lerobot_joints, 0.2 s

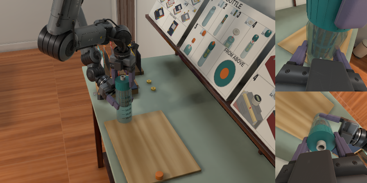R joints -25 10 -49 105 55 -74 125, 159 -73 211, 0 -1 -100, -76 65 -1, 66. L joints -9 5 -54 41 -10 40 -13, 157 -75 105, 43 -85 -31, -89 -46 0, 69. Torso joints 788. Base. Camera -95 -1202 920, 22 81 -55, 96 -27 0
{"right_j1.pos": -25.1, "right_j2.pos": 10.1, "right_j3.pos": -49.2, "right_j4.pos": 104.5, "right_j5.pos": 54.6, "right_j6.pos": -74.0, "right_j7.pos": 125.5, "right_grip.pos": 71, "left_j1.pos": -9.3, "left_j2.pos": 5.2, "left_j3.pos": -53.5, "left_j4.pos": 40.9, "left_j5.pos": -9.6, "left_j6.pos": 39.6, "left_j7.pos": -13.1, "left_grip.pos": 73, "t1.pos": 788.2, "forward.pos": 0.0, "left.pos": 0.0, "turn_left.pos": 0.0}

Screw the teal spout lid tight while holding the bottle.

{"right_j1.pos": -25.2, "right_j2.pos": 10.6, "right_j3.pos": -49.3, "right_j4.pos": 104.8, "right_j5.pos": 54.0, "right_j6.pos": -74.1, "right_j7.pos": 124.7, "right_grip.pos": 59, "left_j1.pos": -9.4, "left_j2.pos": 5.3, "left_j3.pos": -53.5, "left_j4.pos": 41.1, "left_j5.pos": -9.6, "left_j6.pos": 39.5, "left_j7.pos": -13.1, "left_grip.pos": 60, "t1.pos": 787.9, "forward.pos": 0.0, "left.pos": 0.1, "turn_left.pos": 0.0}
